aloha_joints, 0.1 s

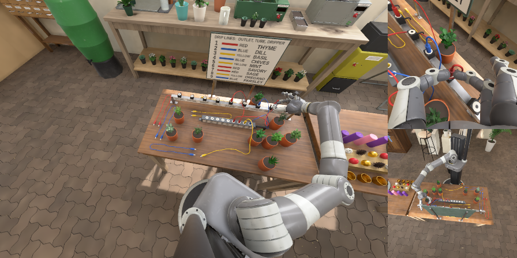R joints 45 108 106 70 126 -74 -130, 818 64 146, 32 70 -63, 94 -33 11, 6, tips 0 -17 159, 30 93 177, 0 12 161, -30 94 177. Torso joints 746. Base. Head 35 61. Camera -6 194 857, 40 28 -87, 57 -82 0
[0.785, 1.884, 1.845, 1.218, 2.200, -1.288, -2.261, 0.04, 0.000, -0.017, 0.159, 0.030, 0.093, 0.177, 0.000, 0.012, 0.161, -0.030, 0.094, 0.177, 0.746, 0.000, 0.000, 0.000, 0.612, 1.061]

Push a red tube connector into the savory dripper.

[0.782, 1.886, 1.849, 1.208, 2.213, -1.294, -2.263, 0.00, 0.000, -0.008, 0.154, 0.030, 0.093, 0.177, 0.000, -0.002, 0.153, -0.030, 0.094, 0.177, 0.746, 0.000, 0.000, 0.000, 0.612, 1.061]
